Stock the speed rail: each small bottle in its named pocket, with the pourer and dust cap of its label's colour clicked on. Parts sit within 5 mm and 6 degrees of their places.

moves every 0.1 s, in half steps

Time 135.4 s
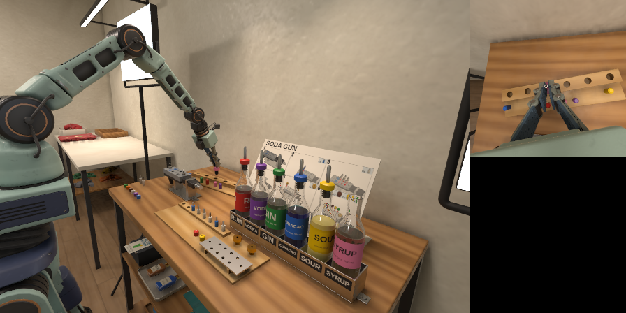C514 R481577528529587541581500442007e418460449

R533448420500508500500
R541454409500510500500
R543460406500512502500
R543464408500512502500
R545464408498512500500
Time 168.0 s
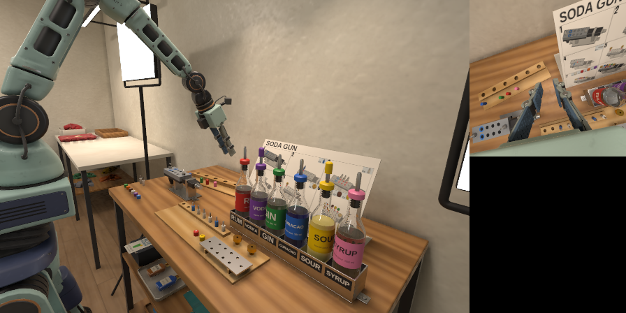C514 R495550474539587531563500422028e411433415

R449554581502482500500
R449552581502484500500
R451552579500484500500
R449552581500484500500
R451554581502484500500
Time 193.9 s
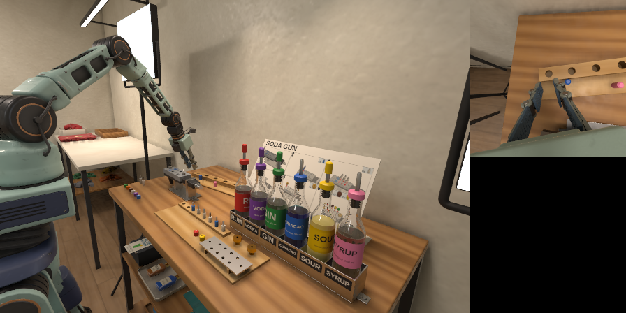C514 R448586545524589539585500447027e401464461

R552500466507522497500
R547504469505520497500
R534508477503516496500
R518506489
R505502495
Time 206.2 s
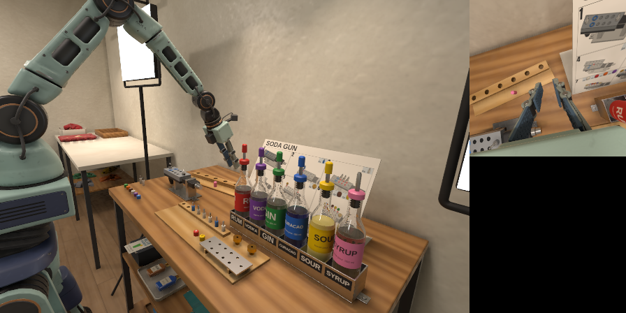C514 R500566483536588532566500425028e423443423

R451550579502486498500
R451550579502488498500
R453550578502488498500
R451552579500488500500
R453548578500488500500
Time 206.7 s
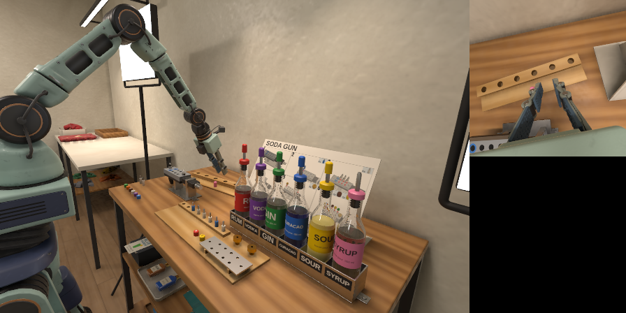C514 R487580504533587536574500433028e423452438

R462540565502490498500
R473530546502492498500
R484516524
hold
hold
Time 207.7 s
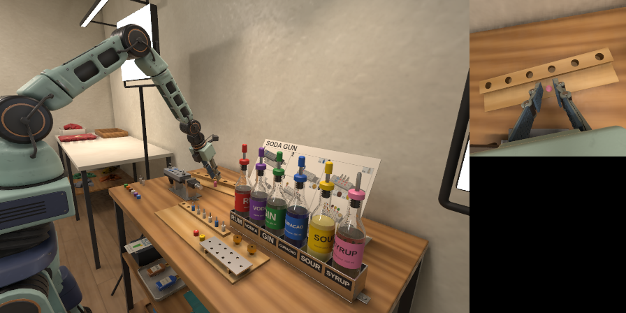C514 R480591515531587539578500437028e423461446

R498542500
R500524500
R500508500
hold
R500500498500500500472
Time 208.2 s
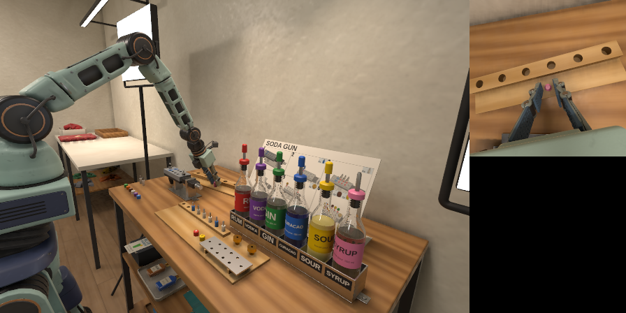C514 R480597515532587539578500437027e425465448

R500500500
hold
hold
hold
hold
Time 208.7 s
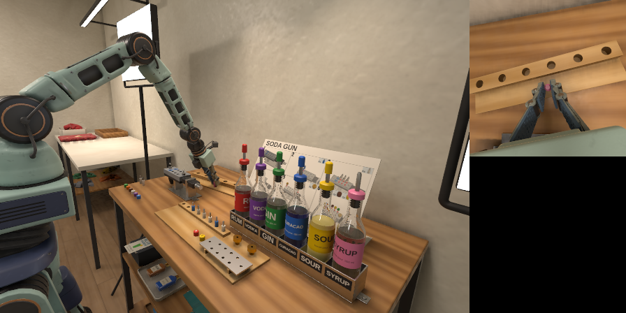C514 R480597515532587539578500437015e425465448

hold
hold
R503476494
R508452485
R522434461500504502500
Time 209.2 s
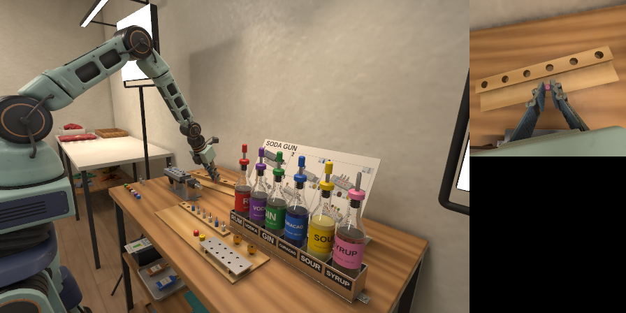C514 R481590513532586539578500437015e424461446

R536434439500508502500
R544438424500510500500
R547444418500510500500
R549448417500512500500
R554448415500512500500
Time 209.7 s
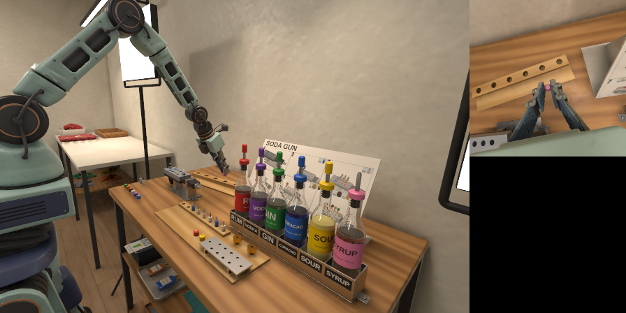C514 R493574492535586536571500429015e426448429

R553448417498512500500
R555450418498514500500
R555452420500514502500
R558450416500514500500e495480457
R559452418500514500500
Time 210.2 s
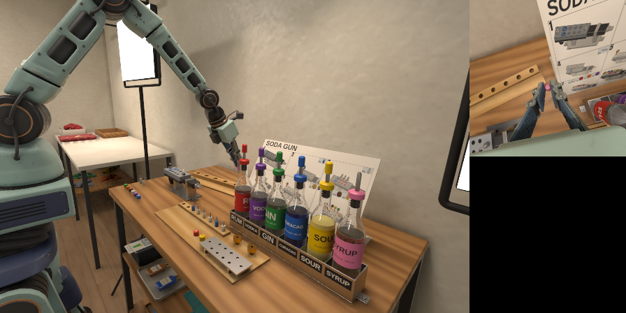C514 R508560469539586531562500421015e425441414

R559452422500514500500
R563454419500514500500
R563456419500512500500
R563456419498512500500
R563456419498514500500
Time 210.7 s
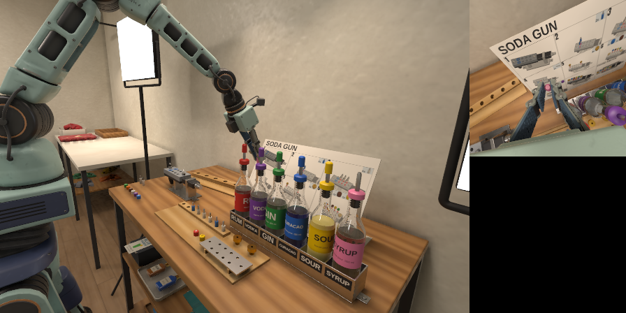C514 R525548447542587526552500414015e426438405

R565458419500514498500
R566460417500512498500
R564462417500512500500
R564462415500512500500
R562466417500512500500
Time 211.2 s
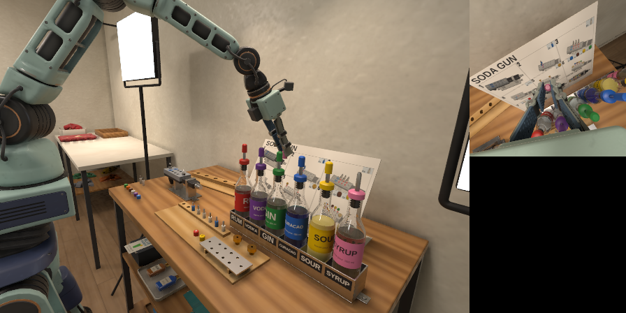C514 R543537425545587521541501409015e431440398

R560466412500512498500
R557470410498512498500
R553472405498512498500
R547476404500512500500
R542478399500512500500
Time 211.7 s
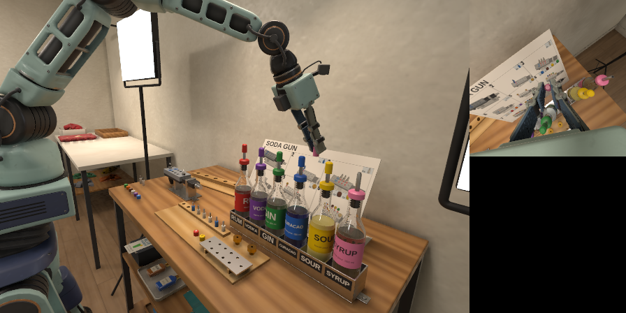C514 R557529399547587516531500405015e438445390

R536484396500510500500
R533488396500512498500
R526492397500512498500
R521494402500510500500
R514498421500508500500
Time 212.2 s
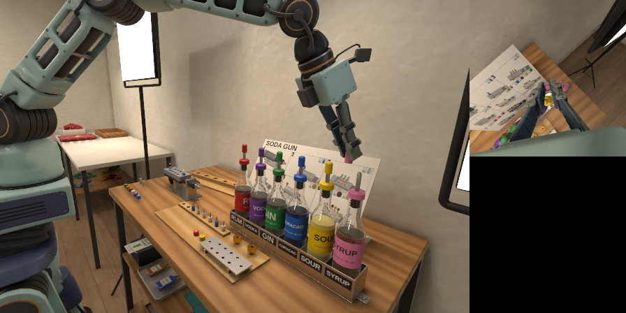C514 R564527374548587512522501403015e444452380

R511500443498506500500
R505500466498504498500
R503498482
R501500494500502500500
R500500500
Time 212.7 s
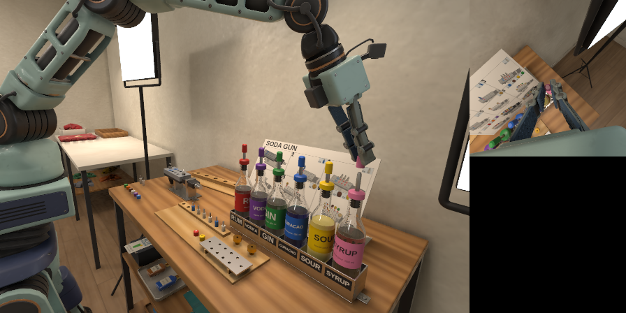C514 R565527365549586510519500402015e446454377

hold
hold
R500506500
R502514500
R502518500
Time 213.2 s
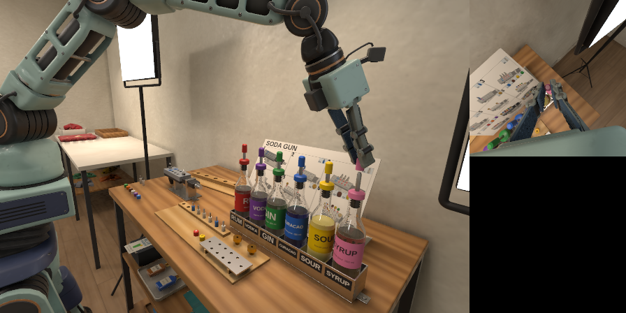C514 R565529365549587510519500402015e446454377

R500518500
R500520500
R500524500
R500516500
R500506500
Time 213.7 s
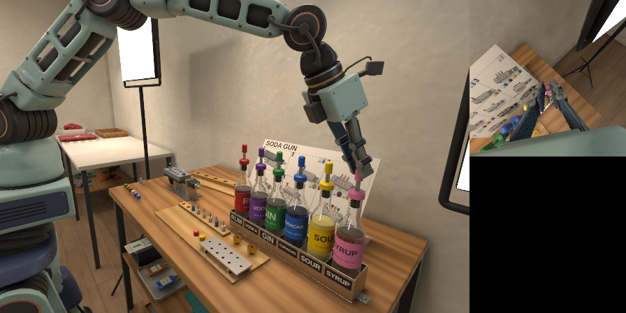C514 R565533365549587510519500402015e447455377

hold
hold
R500516500500500502500
R500530500499500506500
R498536502
R500542500499500508500
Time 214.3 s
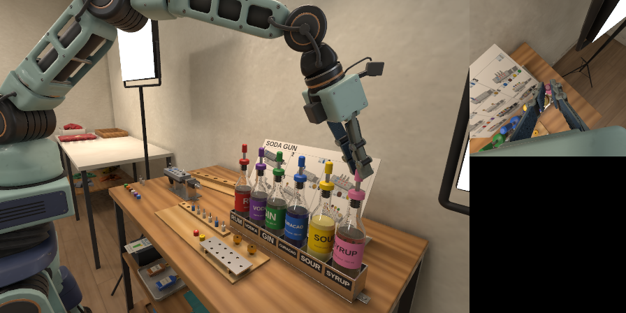C514 R565534365549587509519500402015e447456377

R498542500
R500540500
R498522500501498504500
R500502500502498500500
R500494500
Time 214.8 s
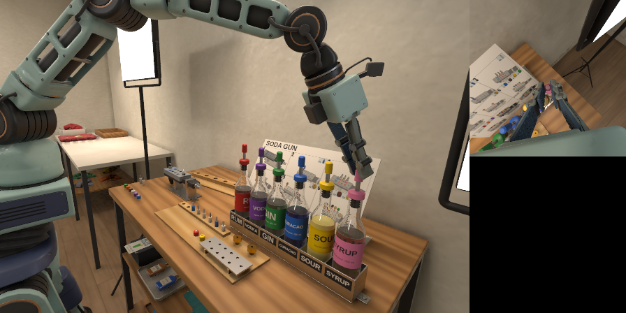C514 R565534365549587510519500402015e447456376

R500488500500500500500
R500486502
hold
hold
hold
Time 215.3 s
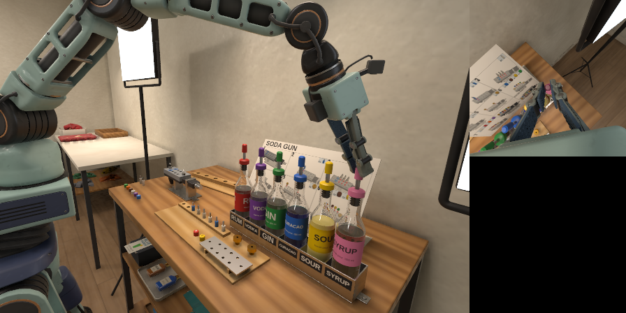C514 R565533365548587510519500402015e447456377

hold
R498500500
R498506500500500498525
hold
R498500500
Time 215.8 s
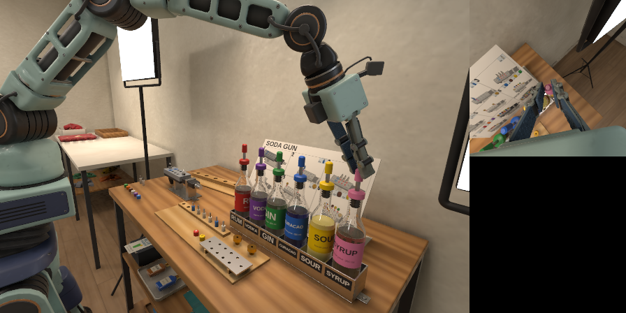C514 R566533365549586510519500402024e446455377

hold
hold
hold
hold
hold
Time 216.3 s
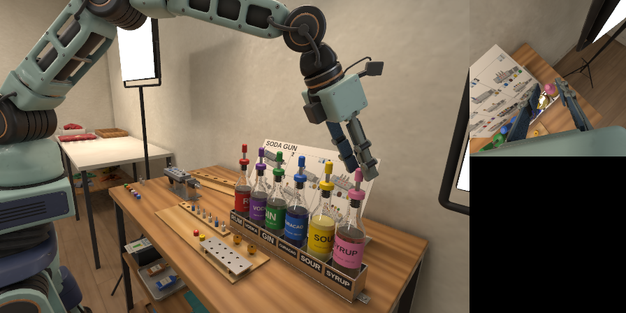C514 R565534365549586510519500402040e447455376

R498480500
R492458499
R480444501
R465444505500500502540
R444446507500500502540
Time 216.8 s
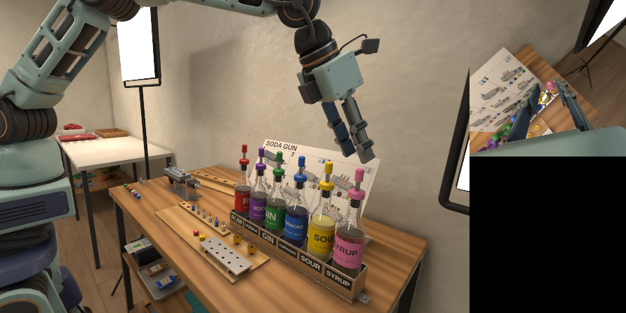C514 R561523366549587510519500402041e442450377

R430450509500500500540
R424450508500500500540
R430454509500500502540
R444464507500500502540
R461474506500500502540
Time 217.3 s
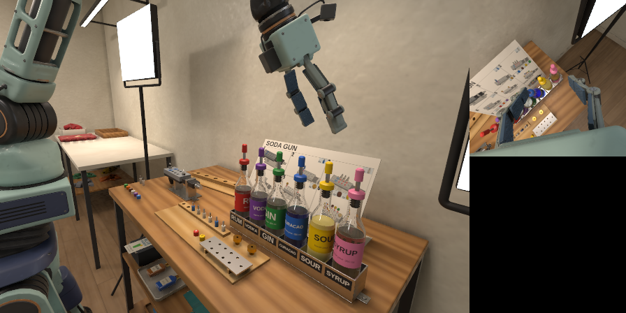C514 R544511368550586509519500402098e424436380

R479486503500500502533
hold
hold
hold
hold
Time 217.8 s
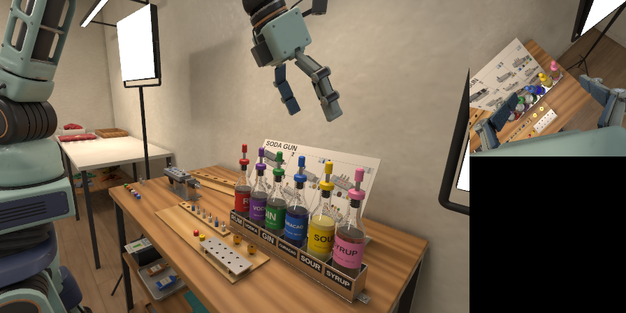C514 R541509368549587509519500402138e421434381

R500500500
hold
hold
hold
hold
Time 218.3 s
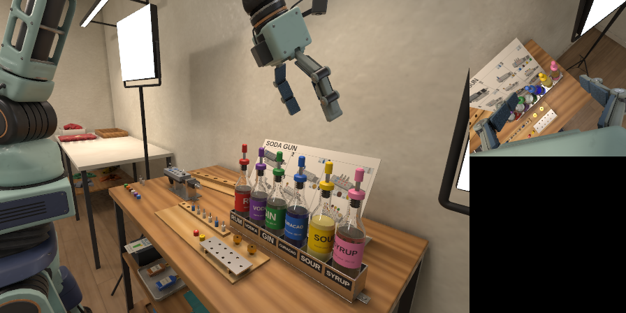C514 R541509368549587509519500402138e421434381

hold
hold
hold
hold
hold
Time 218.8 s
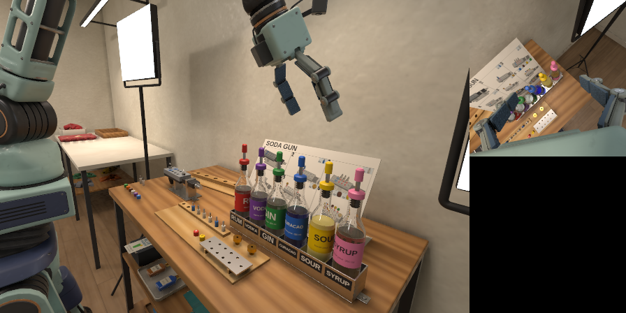C514 R541509368549587509519500402138e421434381

done
